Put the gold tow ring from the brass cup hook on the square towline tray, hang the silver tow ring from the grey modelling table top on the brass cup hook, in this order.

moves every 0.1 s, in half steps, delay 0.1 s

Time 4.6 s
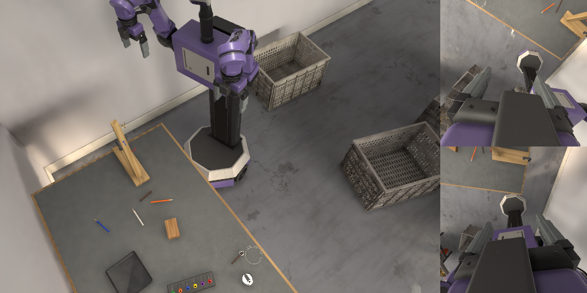C557 R419717511500600500419500558094e424705583 L513716440500600500419500558094e527705510

hold
B498500503
B494500512
B487500525
L506498504 B481499539
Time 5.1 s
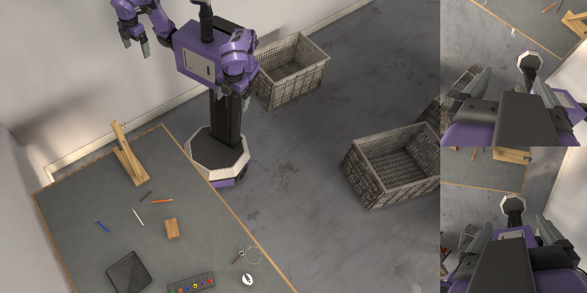C557 R421717510500600500418500557094e425705583 L516716441500600500418500557094e528705511

R511496504 L511498506 B475499550
B470498560
B465498567
L502498504 B461497575
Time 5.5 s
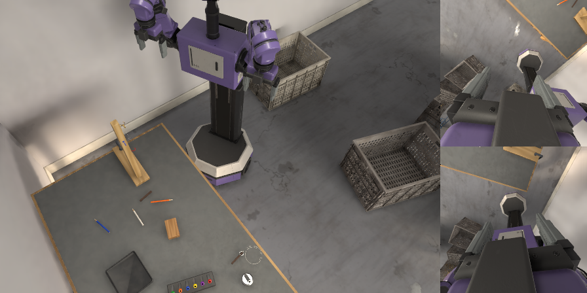C557 R440717509500600500410500544094e431705582 L544716455500600500410500544094e543705524

R499500503 L500498504 B459497578
B458497581
B458497581
L499498503 B459497580
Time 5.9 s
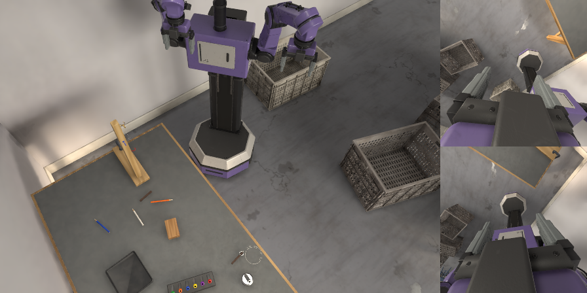C557 R466717514500600500403500522094e441705582 L580716484500600500403500522094e563705551

R498500501 B461497576
B464497570
B467498562
B472498552
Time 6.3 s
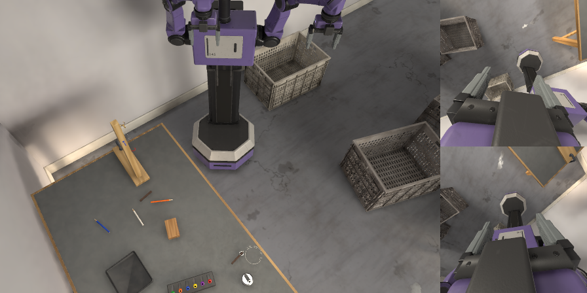C557 R491717523500600500400500501094e451705584 L608716519500600500400500501094e577705581

R495500498 L496500495 B478499541
L495500493 B485499529
R495502493 B492499516
R494502492 L495502489
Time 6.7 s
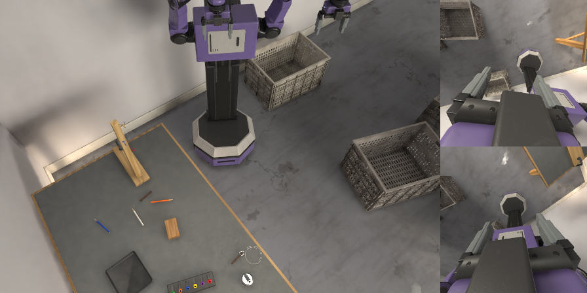C557 R501716531500600499400500490094e457705587 L618715539500600499400500490094e582705599

hold
hold
hold
hold
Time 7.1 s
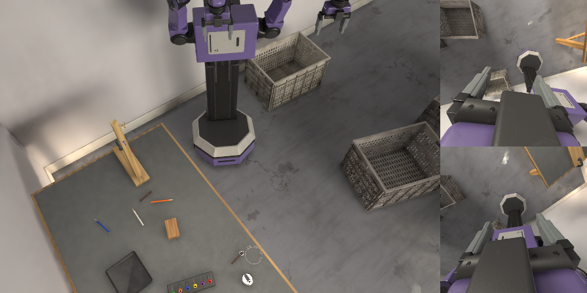C557 R501717529500600500401500490094e457705587 L618716538500600500401500490094e582705600

R495502498496502502500 B500500500
R484510487493502503492
R466520471486504508500
R449530457479508511491
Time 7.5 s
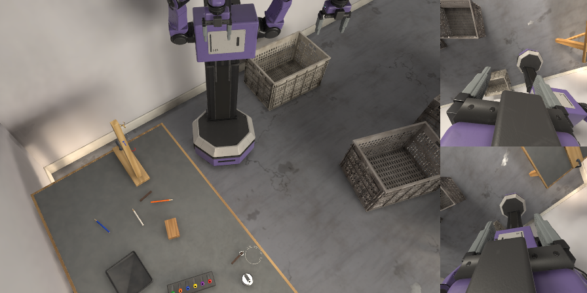C557 R500717529499600498400499491086e456704587 L618716539500600500401500490094e582705600

R428540444470512517500e445492519
R414548432463514520491e423498509
R404554424459514522500e403508492
R399554417457514523490e389520476
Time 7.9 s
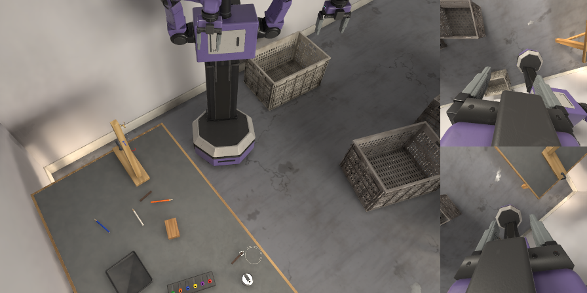C557 R489724520490598483401489498068e449703590 L618716539500600500401500490094e582705600

R396554416456514523500e386532462
R396554416456514523491e390542456
R397552418454516524500e402544464
R398552420454516524494e416542473
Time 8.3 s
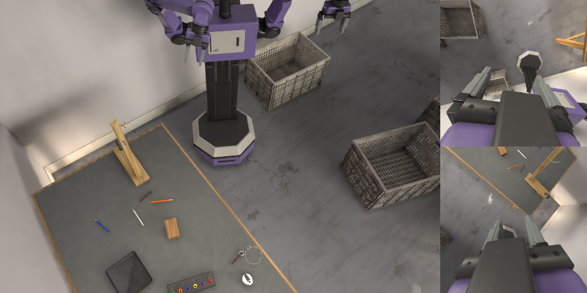C557 R475731509478591466403479508049e432707585 L618716538500600500401500490094e582705600

R399552422456516523500e429536482
R399552422456516523497e440534487
R399552422456516523500e447534488
R399552422456516523500e452536486
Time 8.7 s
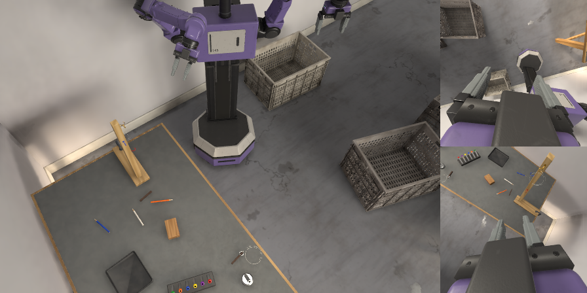C557 R457741495461575446408470524040e420713581 L618716538500600500401500490094e582705600

R397552422456516525500e458536483
R398552424456516523500e463536479
R398550424456516523500e468536477
R399552426456516523500e476536474
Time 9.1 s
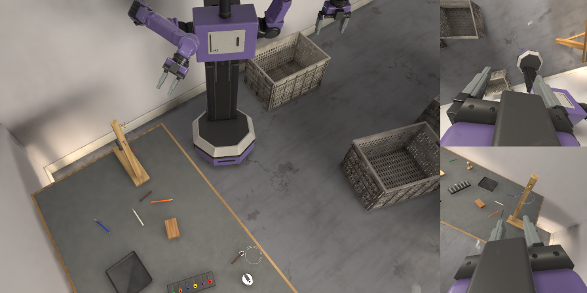C557 R442748483448555435415466540040e413719579 L618716538500600500401500490094e582705600

R399550426456516525500e482536469
R399552428456516525500e489536464
R401550427456516523500e495538459
R403550431457516523500e502538454
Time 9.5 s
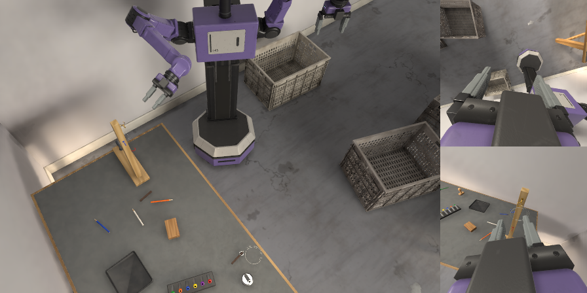C557 R428755472437535430422466553040e409724575 L618716538500600500401500490094e582705600

R410544437461514521500e508538453
R422538446465512519500e511534456
R441528460474510516500e511528465
R460520474481506511500
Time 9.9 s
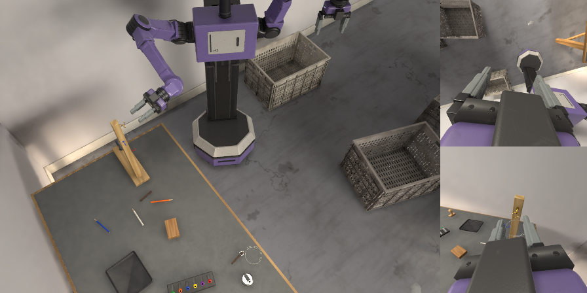C557 R413763461428511431431470567040e410730568 L618716538500600500401500490094e582705600

R477510486
hold
hold
hold
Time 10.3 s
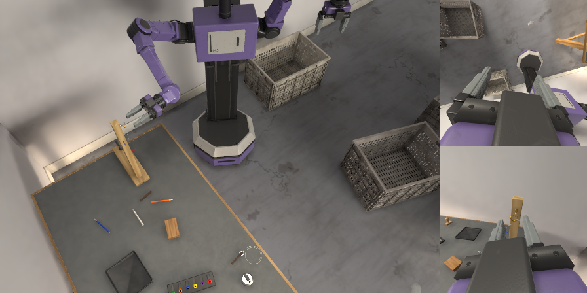C557 R409765458427504432434472570040e411732564 L618716538500600500401500490094e582705600

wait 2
R494502496
R487504490500502500500
R478506483
R470506476500502500496
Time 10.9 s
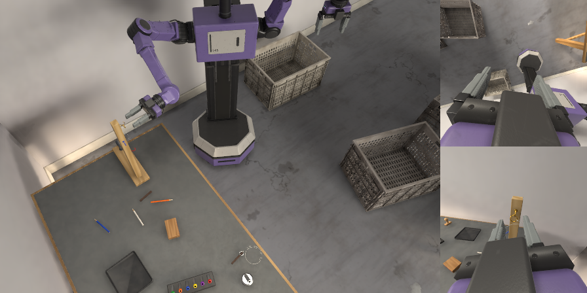C557 R408765458426504432434473570040e411733564 L618716538500600500401500490094e582705600

R467504475
R470502476
R477502482
R486502487
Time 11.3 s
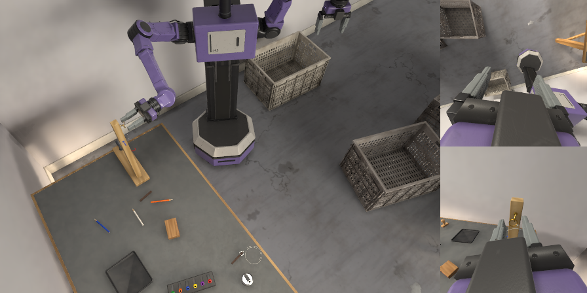C557 R403766454426504433435473571036e412734563 L618716538500600500401500490094e582705600

hold
hold
hold
R498500501500500500497
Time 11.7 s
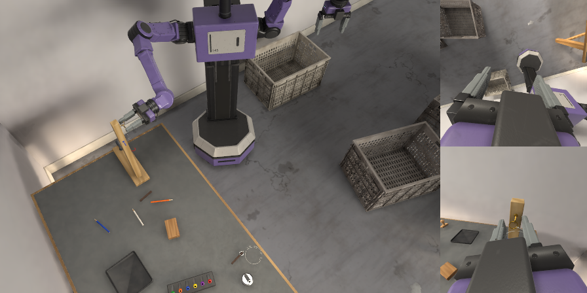C557 R401766453426504433435473570036e412735562 L618716538500600500401500490094e582705600

hold
R498500501500500500497
hold
R500498500500500500497
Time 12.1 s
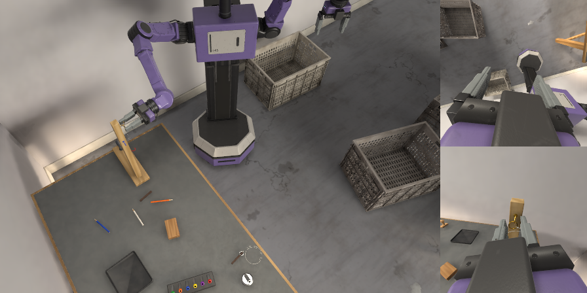C557 R401766453426504433435473570030e412735562 L618716538500600500401500490094e582705600

hold
R500498500500500500497
hold
R500500500500500500497
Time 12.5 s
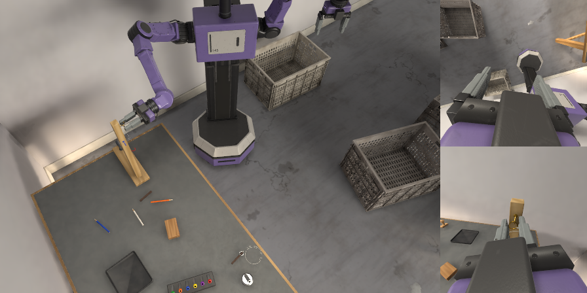C557 R401766453426504433435473570024e412735562 L618716538500600500401500490094e582705600

hold
R501500502500500500497
hold
R501500502500500500497
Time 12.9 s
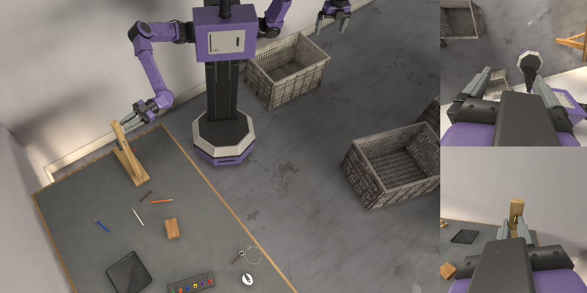C557 R401766453426504433435473570019e412735562 L618716538500600500401500490094e582705600

R500500500
R500500500500500500497
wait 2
R500500500502504499500
R500500500505510496500
R500498500509518490500
R500498500514524483500
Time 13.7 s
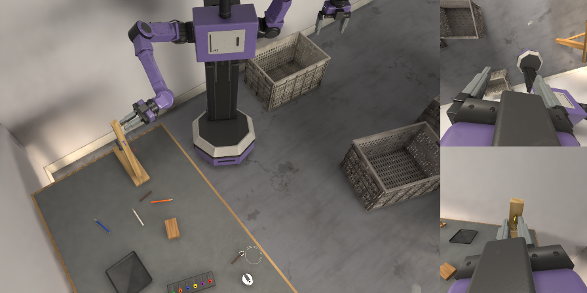C557 R401766453424505435436472572019e412735562 L618716538500600500401500490094e582705600

R501496502520522476500
R501496502526516469500
R502496504528508464500e500500500
R502498504530504459500
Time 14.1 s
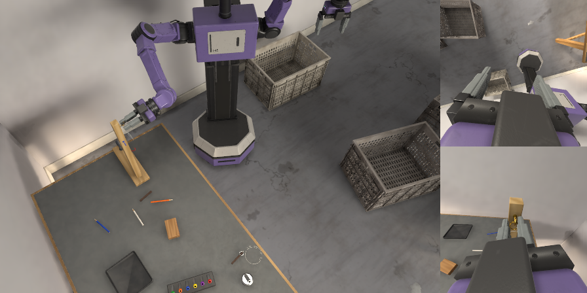C557 R401766453419522445441472576019e416734559 L618716538500600500401500490094e582705600

R502498504529502457500
R503498501531500456500
R504498500532500458500
R505496502532500458500
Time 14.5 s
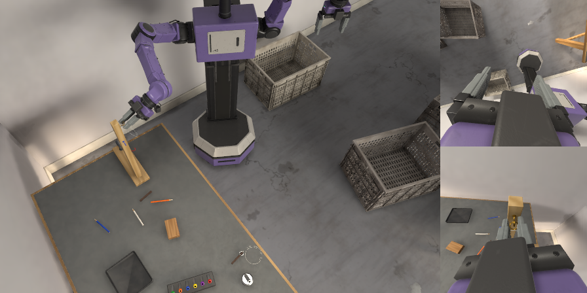C557 R401765453426548452436474572019e416735560 L618716538500600500401500490094e582705600

R505494502530500459500
R503494503527500462500
R503492503523498466500
R503490503519498472500
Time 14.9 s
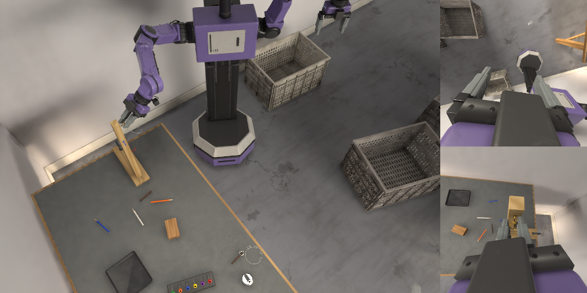C557 R402765453439569462431477568019e419736557 L618716538500600500401500490094e582705600

R503488503512500482500
R503486503509500490500
R505484502
R507480506
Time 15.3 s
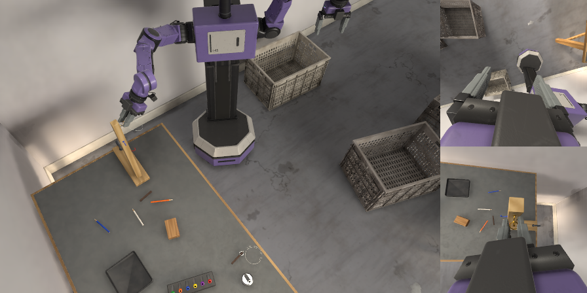C557 R402763454447578467428479566019e423738554 L618716538500600500401500490094e582705600

R512480508499502498500
R518478512497506499500
R534480518496514495500
R550484524494524492500e515488500
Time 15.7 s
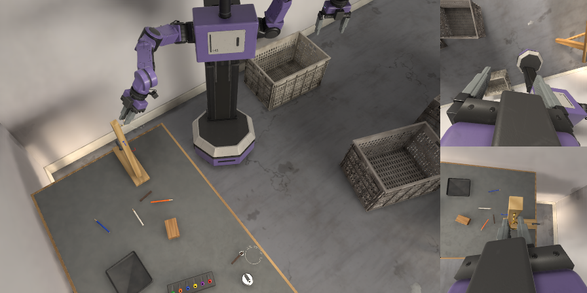C557 R404760455447578467429480567019e424736554 L618716538500600500401500490094e582705600

R567490530492534486500
R579494531491540484500
R581496532490544482500
R581496532490542482500
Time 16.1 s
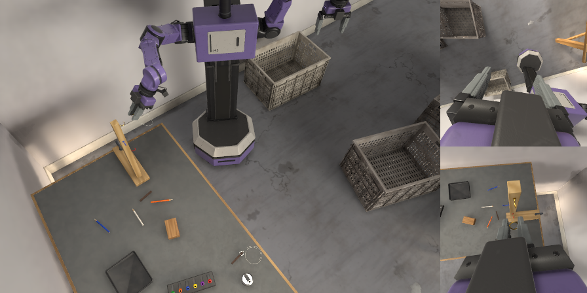C557 R413758459447580472438487577019e427734554 L618716538500600500401500490094e582705600

R565496529492536486500
R548498521495526489500
R527500512498516494500
R513500505
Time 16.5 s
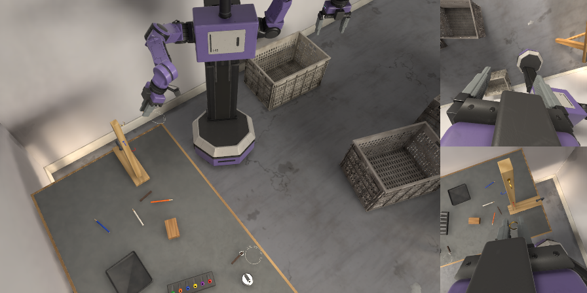C557 R424758463449583478454495589019e432732554 L618716538500600500401500490094e582705600

hold
hold
hold
hold
B504500500
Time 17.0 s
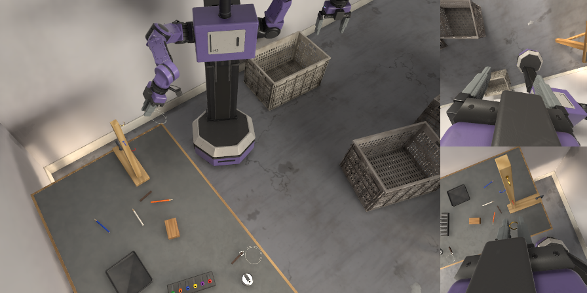C557 R426758464449584480458496590019e434732554 L618716538500600500401500490094e582705600

B511500501
B519500502
B527500502
B536500503
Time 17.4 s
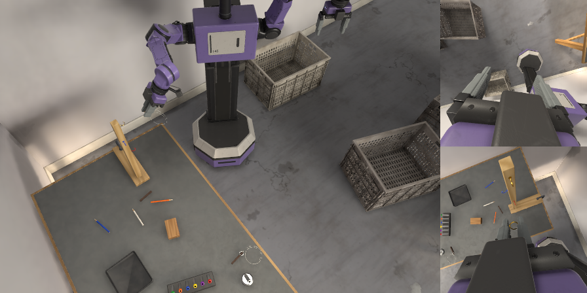C557 R426757461449584479457496590019e434731550 L619715536500600499401500490094e583705596

B543500504
B549500504
B555500504
B561500505
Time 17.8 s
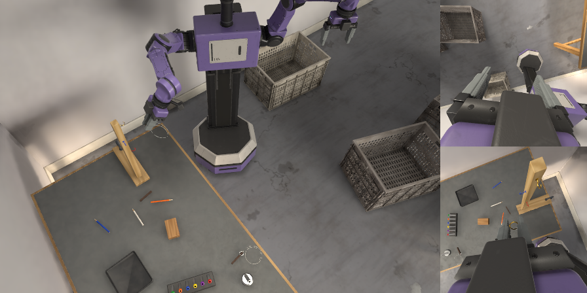C557 R429758446449584479457496590019e436732533 L621716522500600500401500489094e585705580

B566500506
B569501506
B572501506
B574500504
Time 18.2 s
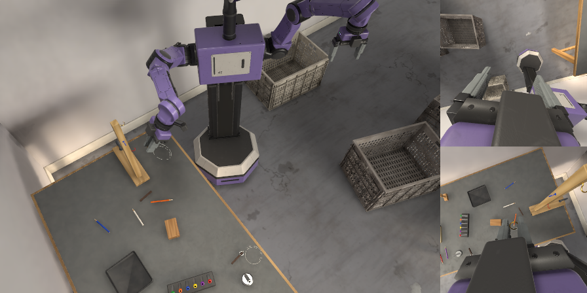C557 R435758415450584479455496589019e441732506 L626716495500600500401500487094e588705555

B575500503
B575500505
B574501507
B573500505
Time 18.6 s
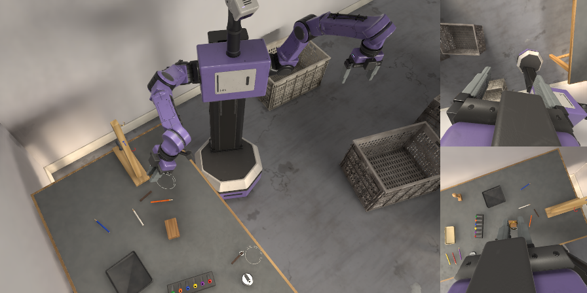C557 R441758384450584478454496589019e446732474 L631716466500600500401500486094e593705526

B570500505
B566500504
B561500506
B556500504
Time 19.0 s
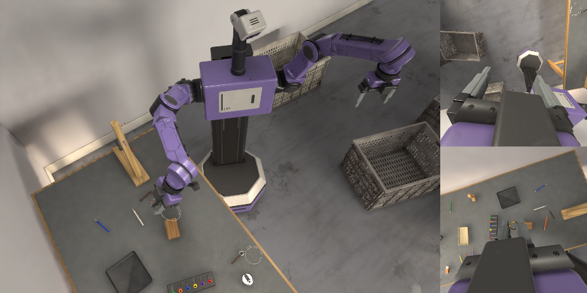C557 R448758354450584477453496588019e451732445 L637716438500600500401500485094e598705499

B550500504
B544500504
B537500503
B529500502
